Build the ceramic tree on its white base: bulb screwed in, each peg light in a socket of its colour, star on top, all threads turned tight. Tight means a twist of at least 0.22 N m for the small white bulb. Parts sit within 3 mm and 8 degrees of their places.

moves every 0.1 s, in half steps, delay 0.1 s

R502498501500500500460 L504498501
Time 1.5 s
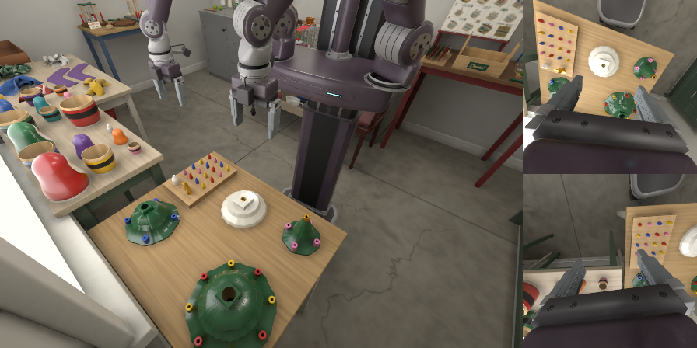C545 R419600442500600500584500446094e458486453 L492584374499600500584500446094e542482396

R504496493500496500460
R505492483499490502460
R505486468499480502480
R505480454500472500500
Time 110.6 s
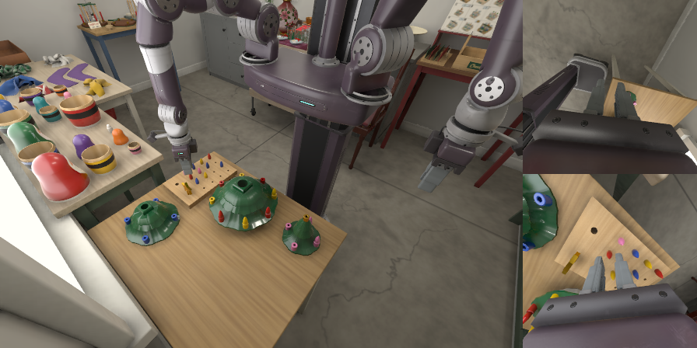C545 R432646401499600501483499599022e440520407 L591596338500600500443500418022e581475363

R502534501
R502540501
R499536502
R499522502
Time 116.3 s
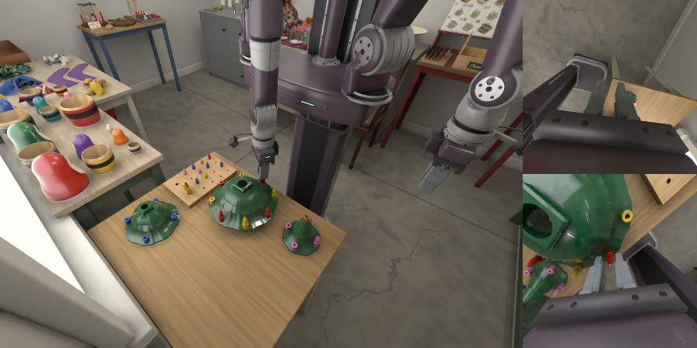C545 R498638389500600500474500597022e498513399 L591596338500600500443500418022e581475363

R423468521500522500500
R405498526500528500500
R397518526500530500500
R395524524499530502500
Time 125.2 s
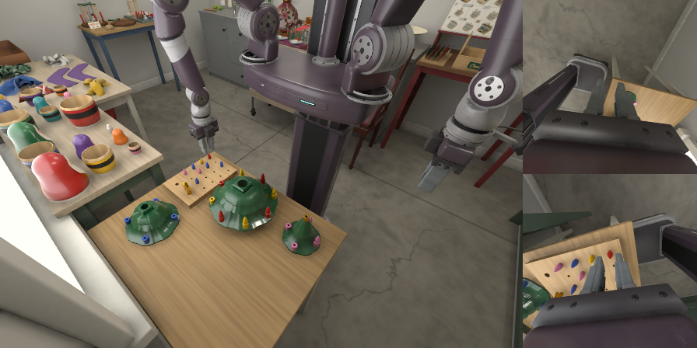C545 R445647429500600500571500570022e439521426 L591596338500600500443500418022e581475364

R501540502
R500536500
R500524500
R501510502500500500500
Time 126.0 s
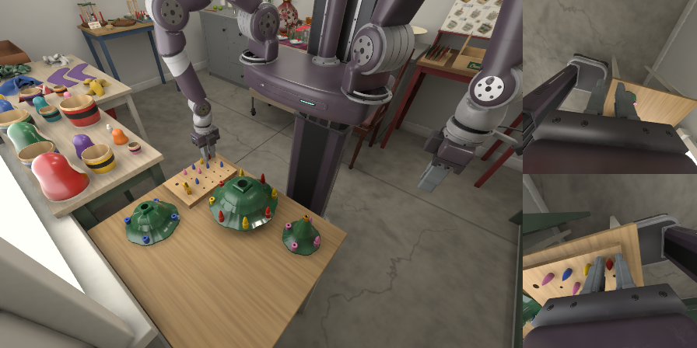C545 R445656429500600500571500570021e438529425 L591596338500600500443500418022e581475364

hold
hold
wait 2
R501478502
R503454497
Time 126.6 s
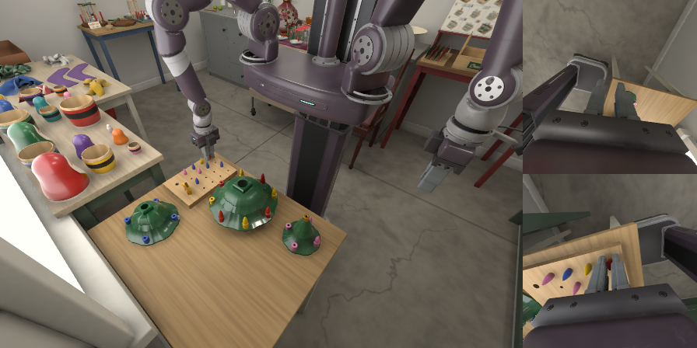C545 R445655429500600500571500570012e438527425 L591596338500600500443500418022e581475364

R512436474500498500500
R523428448500496500500
R535442423501494498500
R542462406499494498500
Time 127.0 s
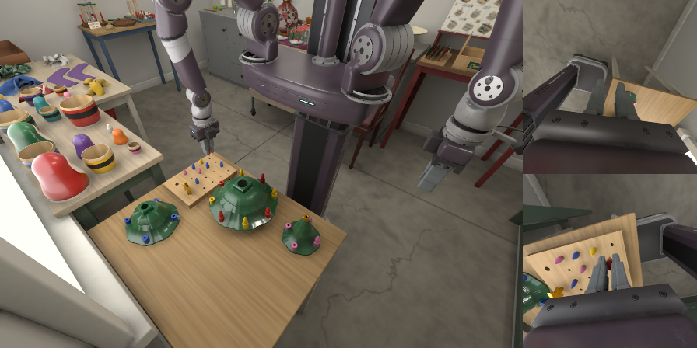C545 R448642422499600500570501572012e448513417 L591596338500600500443500418022e581475364

R544474400499492498500
R544480400498492499500
R542484400498492499500
R542488406500494500500
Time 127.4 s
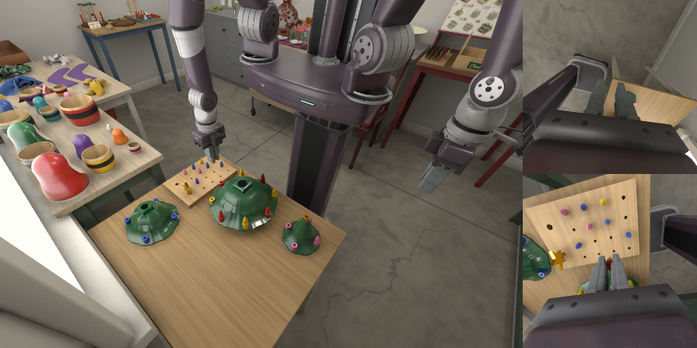C545 R456637403500600500566500575012e460510407 L591596338500600500443500418022e580475364

R532498426500494500500
R523508450
R511508476
R504502493
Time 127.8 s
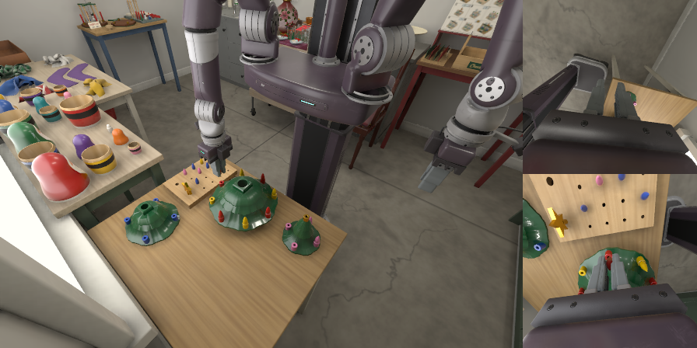C545 R464637386500600501563500578012e469511399 L591596338500600500443500418022e581475364

hold
hold
R499498502
hold
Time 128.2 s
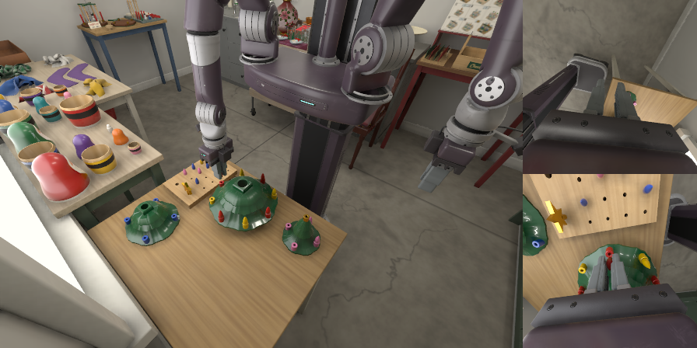C545 R464637385500600500563500578012e469511399 L591596338500600500443500418022e581475364

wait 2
R499502502
R499506502
R499510502
R499510502
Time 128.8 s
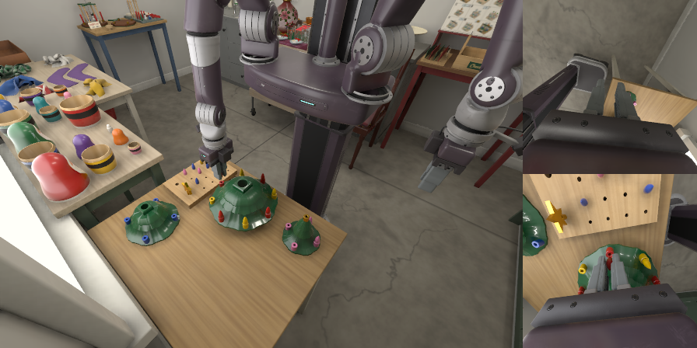C545 R464638385500600500563500578012e469512398 L591596338500600500443500418022e581475364

R499510502
R499510502
R499510502
R499510502
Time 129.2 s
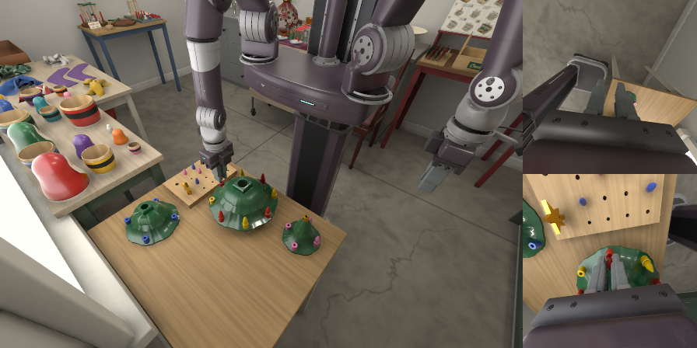C545 R464641385500600500563500578012e469515398 L591596338500600500443500418022e581475364

R499510502
R499510504
R499510504
R499506502500500500510
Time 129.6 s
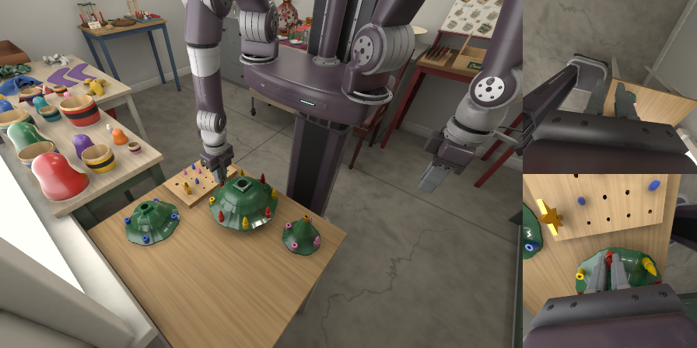C545 R464643385500600500563500578012e468517397 L591596338500600500443500418022e581475364

R499502502
hold
hold
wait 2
R501478502
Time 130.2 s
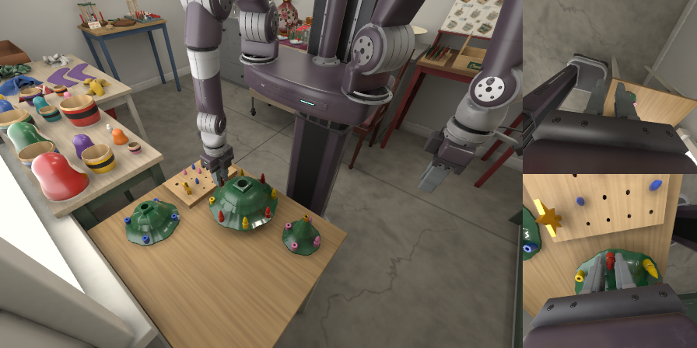C545 R463644385500600500563500578022e468517397 L591596338500600500443500418022e581475364

R498458506498498499500
R484448527500492500500
R467454551500484500500
R452480571500478500500
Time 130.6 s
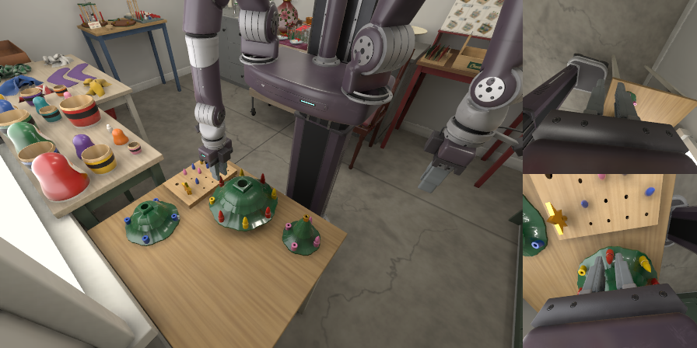C545 R461635389500600500560500580022e466508402 L591596338500600500443500418022e581475364

R442510585500474500500e429504536 Le499500502
R439526588501472498500e418520537 Le499500504
R439530587502470501500e421528548
R440534585501472502500
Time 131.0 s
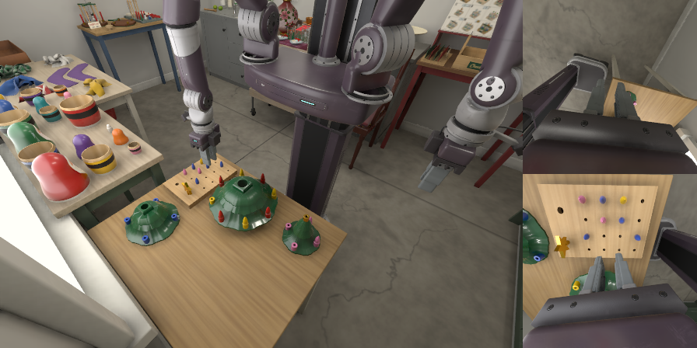C545 R451637404501600499546500589022e454509408 L591596338500600500444500417022e580475364

R445536580499474502500
R461534562500480500500
R476530539502488501500
R488518519501494502500
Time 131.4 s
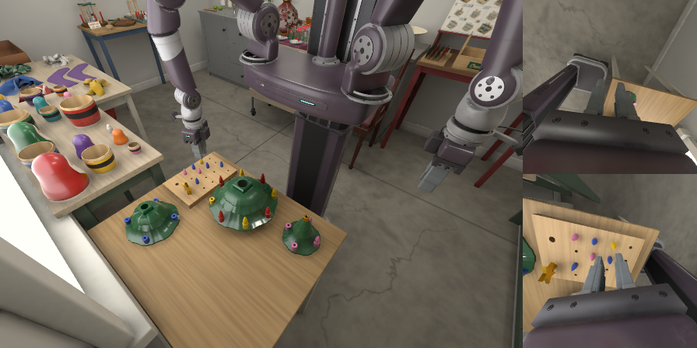C545 R440645420501600499527500596022e438518421 L591596338500600500443500417022e580475364

hold
hold
hold
hold
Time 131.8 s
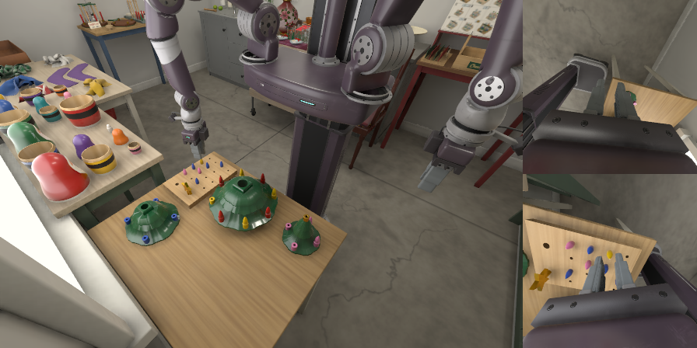C545 R439646422500600500526500597022e438519421 L591596338500600500443500418022e580475364

hold
hold
R502518501
R502534501
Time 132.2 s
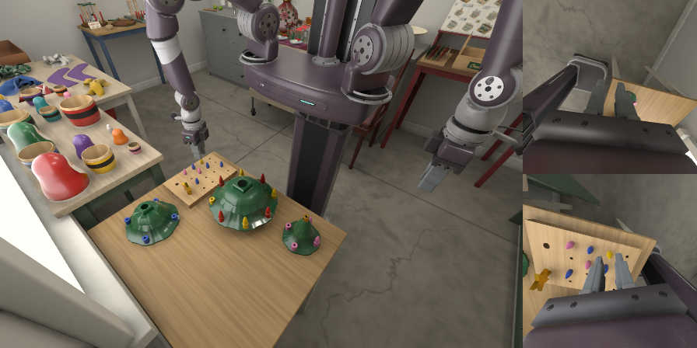C545 R439648422500600500526500597022e437521421 L591596338500600500443500418022e580475364

R500540500
R499536502
R501522502
R501508502
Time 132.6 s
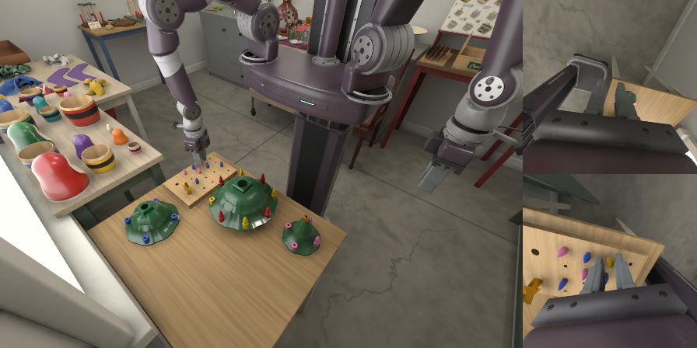C545 R439655422500600500526500597022e436528420 L591596338500600500443500418022e580475364

hold
hold
R502500501500500500487
hold
R499498502
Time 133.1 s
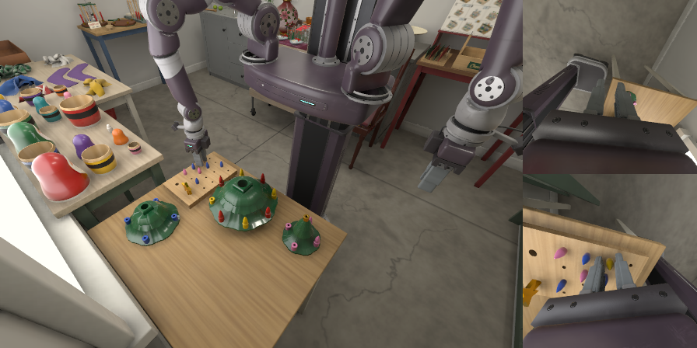C545 R439656422500600500526500597012e436528420 L591596338500600500443500418022e580475364

R499498502
hold
hold
R501478502
R503452497
